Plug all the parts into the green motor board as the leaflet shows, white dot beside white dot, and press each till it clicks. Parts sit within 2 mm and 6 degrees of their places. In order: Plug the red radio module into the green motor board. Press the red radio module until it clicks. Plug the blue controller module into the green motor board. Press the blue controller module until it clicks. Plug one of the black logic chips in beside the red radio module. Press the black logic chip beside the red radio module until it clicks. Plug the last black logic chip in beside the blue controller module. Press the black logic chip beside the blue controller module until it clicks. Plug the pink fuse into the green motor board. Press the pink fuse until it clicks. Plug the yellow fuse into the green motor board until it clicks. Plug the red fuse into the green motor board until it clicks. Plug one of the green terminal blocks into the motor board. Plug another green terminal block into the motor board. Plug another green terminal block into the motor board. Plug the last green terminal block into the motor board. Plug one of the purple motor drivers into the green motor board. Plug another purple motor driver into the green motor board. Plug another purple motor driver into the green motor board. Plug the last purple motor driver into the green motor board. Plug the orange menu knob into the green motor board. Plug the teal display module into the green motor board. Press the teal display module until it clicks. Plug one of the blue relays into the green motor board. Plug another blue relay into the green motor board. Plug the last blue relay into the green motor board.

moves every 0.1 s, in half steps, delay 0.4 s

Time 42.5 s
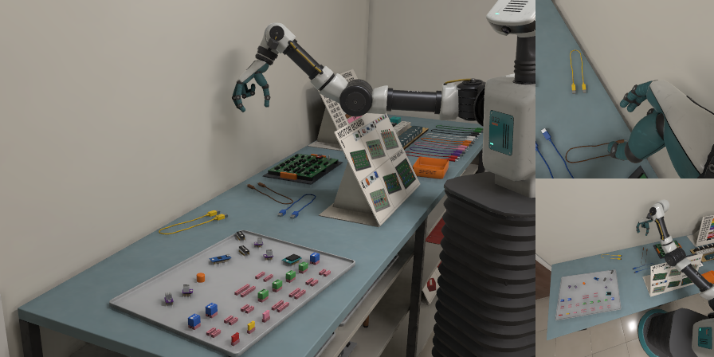C518 R485603735518597485402518493058t515510624i523583625m507584625r490540566l479539559e563594722

B535528513
B530524511
B524520509
B519515507
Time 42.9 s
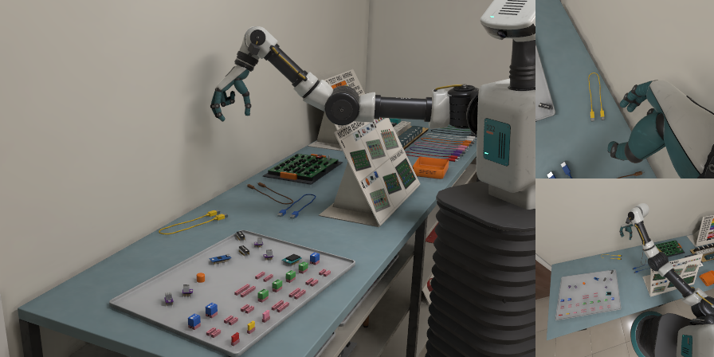C518 R472603706519597486402518489058t515510624i523583625m507584625r490540566l479539559e551594697

B513511505
B507506503
hold
hold
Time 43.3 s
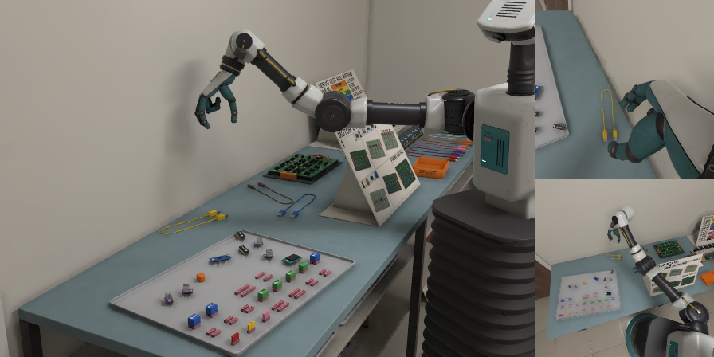C518 R465603688520597487403518486058t515510624i523583625m507584625r490540566l479539559e543594682

hold
hold
hold
hold
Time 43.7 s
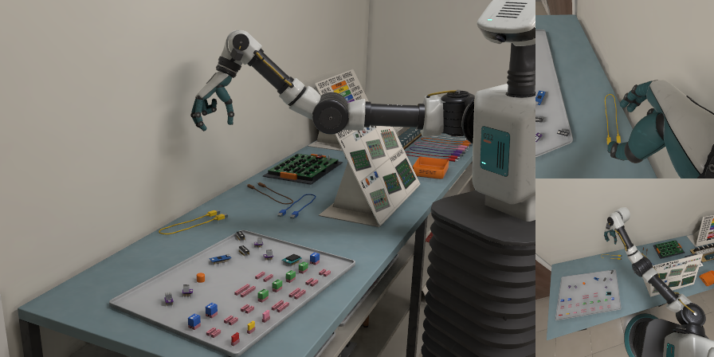C518 R464603686520597486403518486058t515510624i523583625m507584625r490540566l479539559e542594679

hold
hold
R498514479503498503500
R491534457507494504500
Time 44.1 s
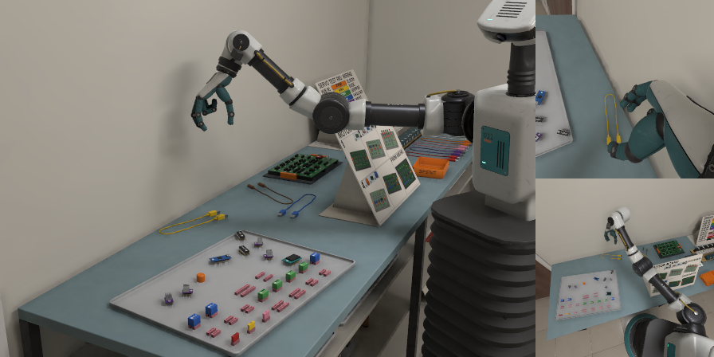C518 R464603685520597486403518486058t515510624i523583625m507584625r490540566l479539559e542594679

R485558430510490504500
R483568423512488505500
R486576414510488507500
R492578414509488508500
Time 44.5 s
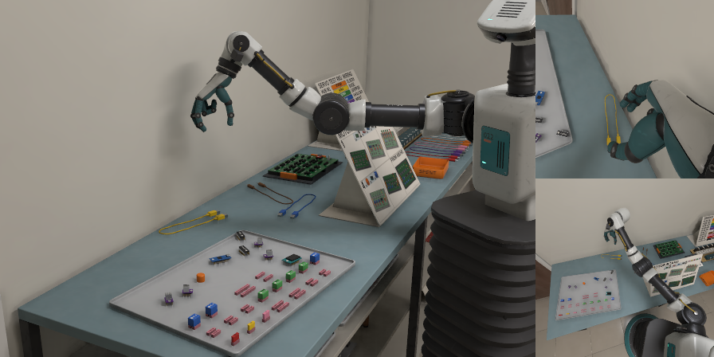C518 R463606682519598489403517485058t515510624i523583625m507584625r490540566l479539559e542597677

R497582414508488510500
R501582415508486510500
R506584416505486510500
R510582417503486508500
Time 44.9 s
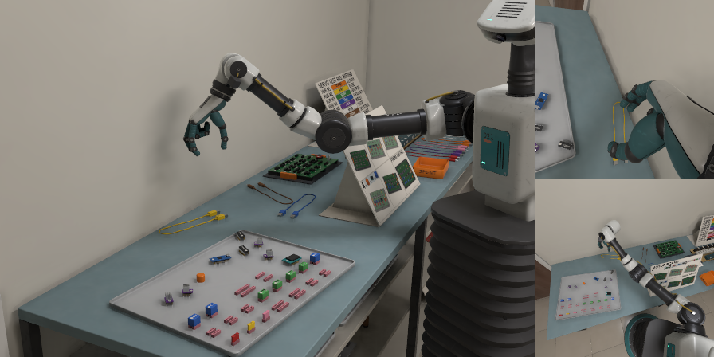C518 R459622665515599498404514477058t515510624i523583625m507584625r490540566l479539559e543609669

R516584417500488508500
R520582418500488508500
R526584418499488510500
R529582424498488509500
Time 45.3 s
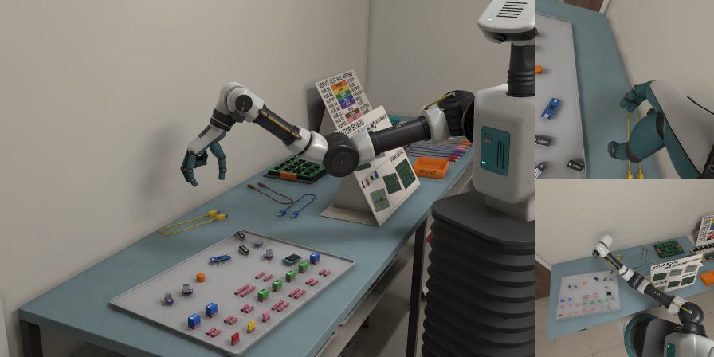C518 R459637651510600502405510470058t515510624i523583625m507584625r490540566l479539559e547623663

R532580429496488507500
R531574439496490507500
R526562456497494506500
R518546471499496504500
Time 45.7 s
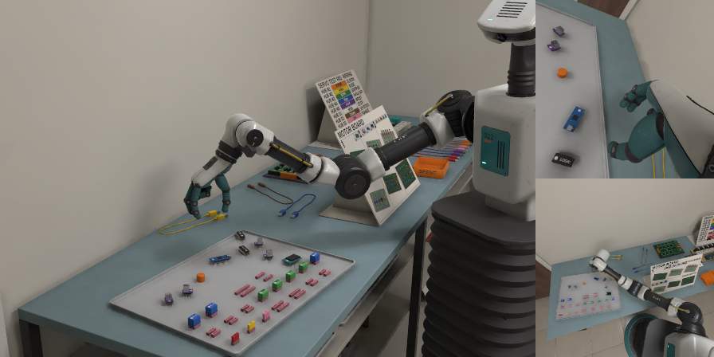C518 R463653636504600502407504463058t515510624i523583625m507584625r490540566l479539559e554636657

R509526487499498501500
hold
R503498500
hold
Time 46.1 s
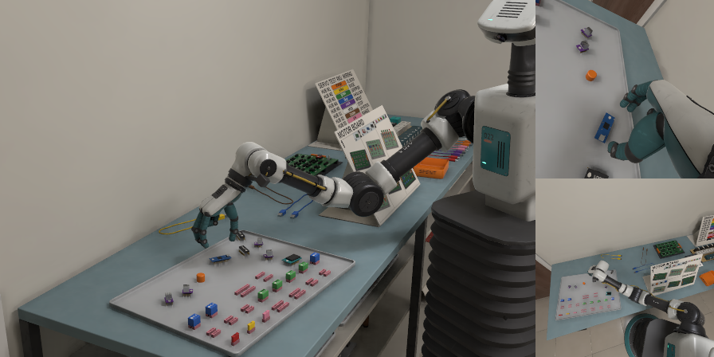C518 R467666627500600500409500458058t515510624i523583625m507584625r490540566l479539559e561645654

hold
hold
hold
R500494500
hold
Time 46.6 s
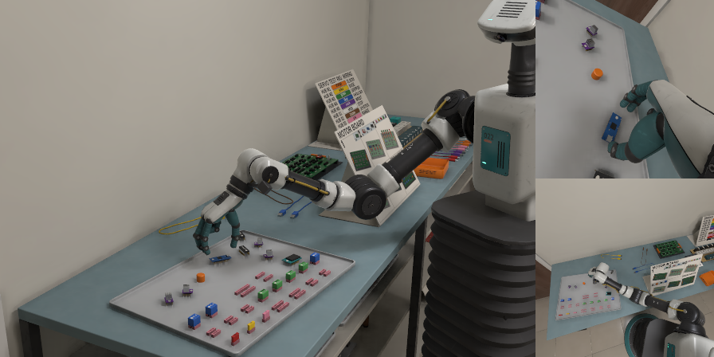C518 R467668626500600500409500458058t515510624i523583625m507584625r490540566l479539559e562646654

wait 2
R504512498
R506526500
R506534500
R503526500
R504520498
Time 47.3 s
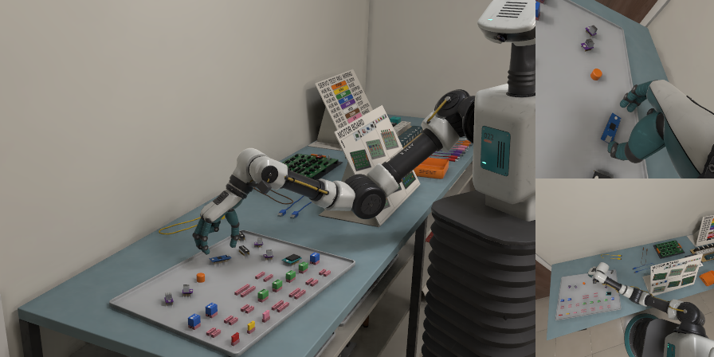C518 R467668626500600500409500458058t515510624i523583625m507584625r490540566l479539559e562645654

R504512498
R503506500
hold
hold
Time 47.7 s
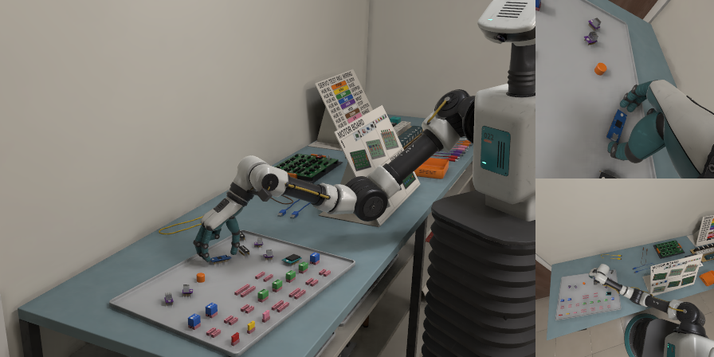C518 R467674626500600500409500458058t515510624i523583625m507584625r490540566l479539559e563647654

R503496500t500506500i500495500m500495500
R503494500
R503492500i500495500
Rt500499500i500499500m500495500
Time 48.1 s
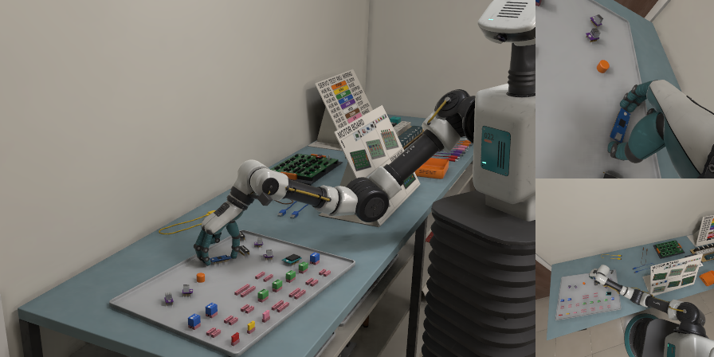C518 R467675626500600500409500458058t515510624i523583625m507583625r490540566l479539559e564648654

R503490500t500501500m499500500
R503486500t500505500i500498500m500499500r500500498l500500499
R501478499r500500497l500500497
R501470499
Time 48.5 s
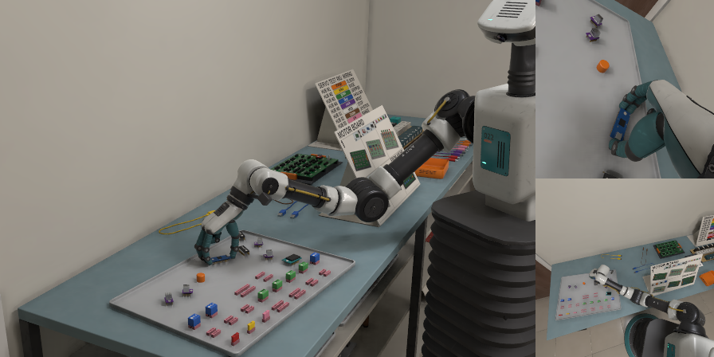C518 R467675626500600500409500458050t515514624i524579625m507579625r490540566l479539559e563648654

R499454499500498500500i500497500m500497500r500500497
R494436503500494497500r500501498l500501498
R485412511500488494500
R477396525500482492500
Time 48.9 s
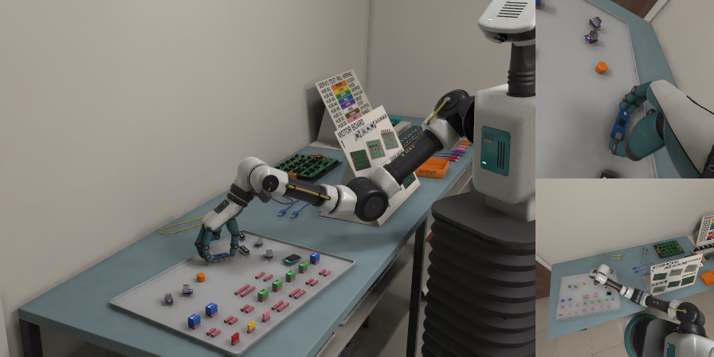C518 R467671626500600500409500458049t515515624i524579625m507579626r490540563l479539557e563647654

R472388542498478493500
R473390557498478493500
R478396569497480497500
R483396579496482499500
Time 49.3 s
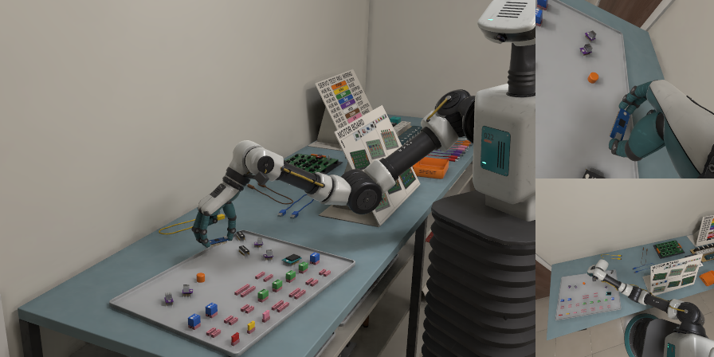C518 R464655629504600500414503450049t515514624i524578626m507578626r490541561l479541555e556638655

R487402588496482502500
R492408590494484503500
R498414595493486505500
R503418598493488505500
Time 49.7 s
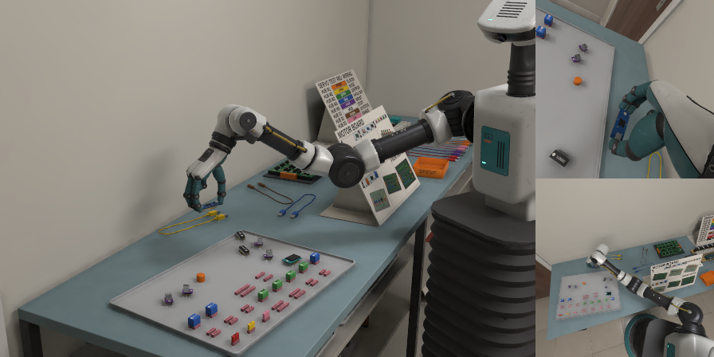C518 R459636643506600499421504439049t515514624i524578626m507578626r490541561l479541555e547622662

R508418604493490507500
R512422606493490510500
R517428607493492510500
R521432605493492510500
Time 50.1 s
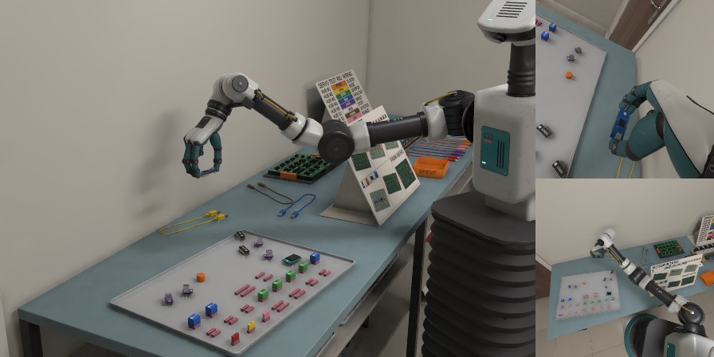C518 R458623659504600495426500432049t515514624i524578626m507578626r490541561l479541555e543609672

R527434608492494512500
R529440605494494513500
R530450595495496512500
R528460577495496509500
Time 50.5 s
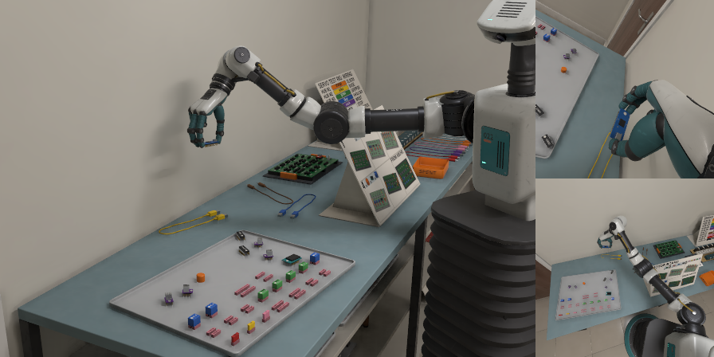C518 R460609679498600491431492428049t515514624i524578626m507578626r490541561l479541555e543599684

R519474544497498506500
hold
R507496498
hold
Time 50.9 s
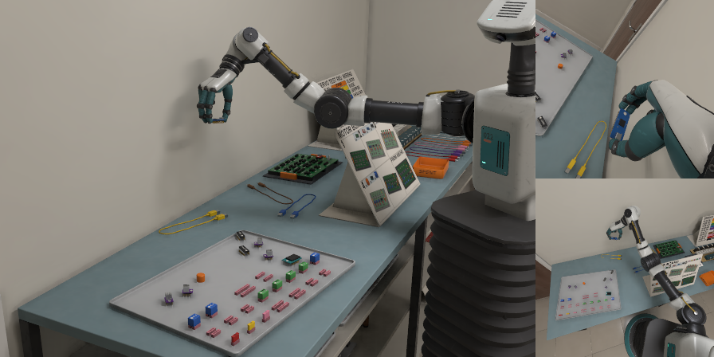C518 R464599699491599486434484426049t515514624i524578626m507578626r490541561l479541555e546593695

hold
hold
hold
hold
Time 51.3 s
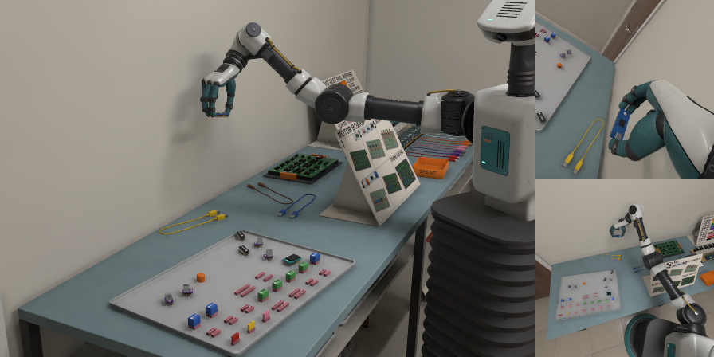C518 R465598700490599487435483426049t515514624i524578626m507578626r490541561l479541555e547592697

R508498497
hold
hold
R506496497499500501500
hold
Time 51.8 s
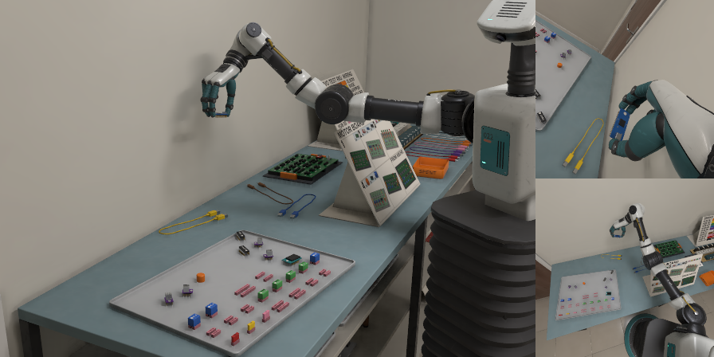C518 R465598700490599487435483426049t515514624i524578626m507578626r490541561l479541555e547592697

hold
R506496500 B499499500
B496498500
B492495501
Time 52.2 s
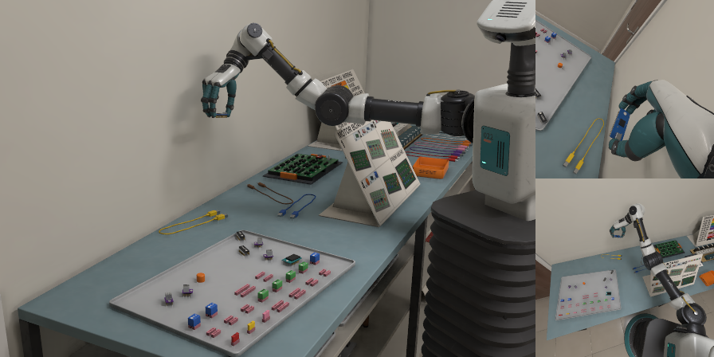C518 R465599699490598486435483426049t515514624i524578626m507578626r490541561l479541555e547594698

Rt501505500m500498499r500500499 B488492501
B483489501
B479487502
B475484502
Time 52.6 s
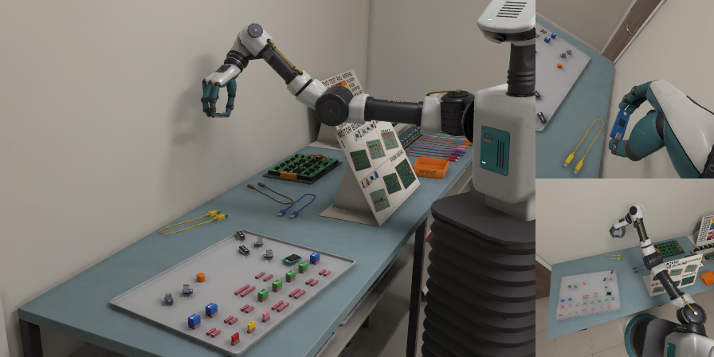C518 R466599700490599486435483426049t515514624i524578626m507578626r490541561l479541555e548593699

B471482502
B468480502
B465478503
B462476503
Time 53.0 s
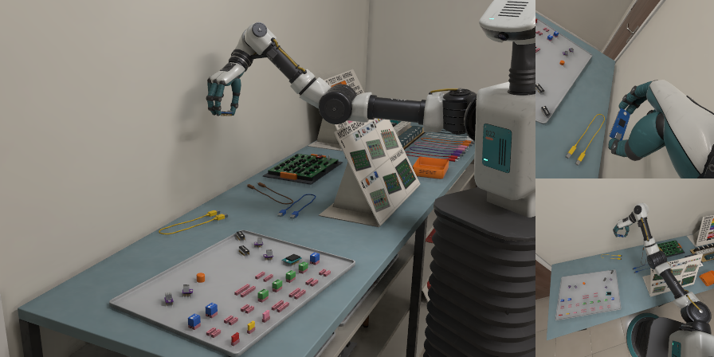C518 R470598707490598486435483426049t516514625i524578626m507578625r490541561l479541555e553593707

B460474503
B458473503
B456472504
B454471504
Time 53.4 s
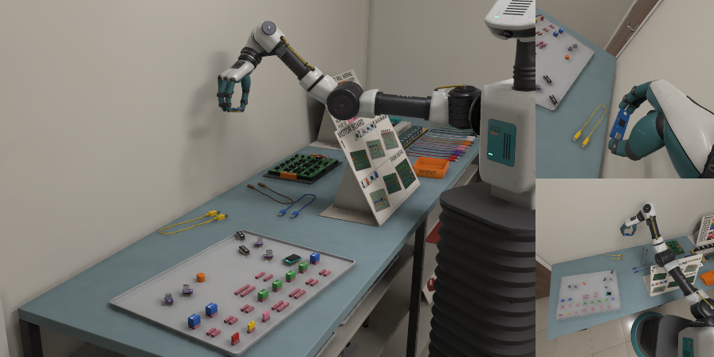C518 R478599722490598486436483425049t516514625i524578626m507578625r490541561l479541555e560593721

B454471504
B453470503
B454470503
B454471504
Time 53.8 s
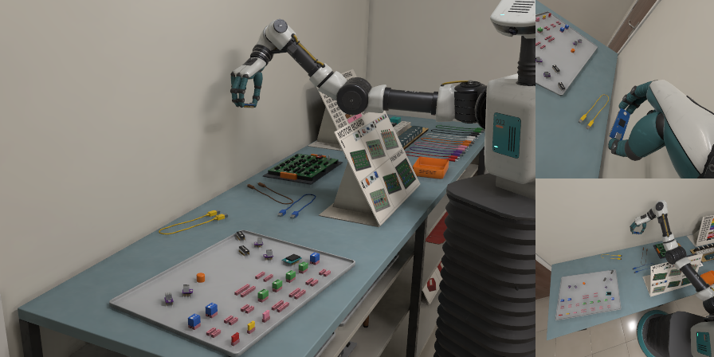C518 R486599736490598486436483425049t516514625i524578626m507578625r490541561l479541555e570593739

B456472504
B456472504
B458473503
B459474503
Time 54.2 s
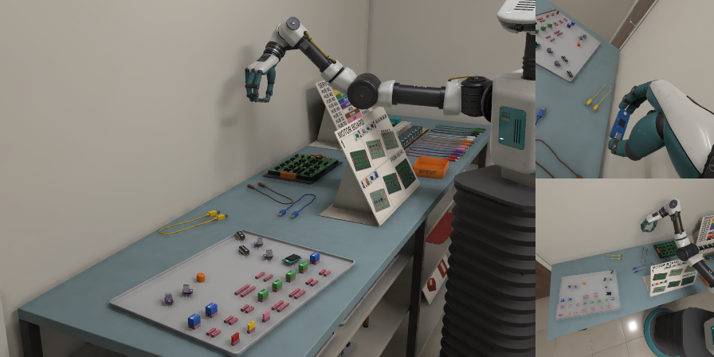C518 R497598755490598486437483424049t516514625i524578626m507578625r490541561l479541555e580593758

B462476503
B465478503
B469480502
B471482502
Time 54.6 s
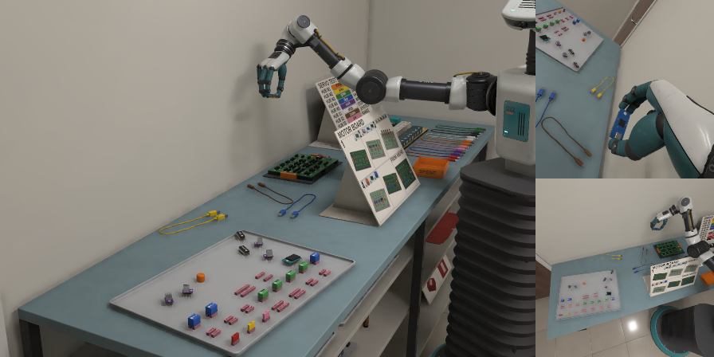C518 R507598774490598486438483423049t516514625i524578626m507578625r490541561l479540555e589593776

B475484502
B478486502
B483489501
B487492501
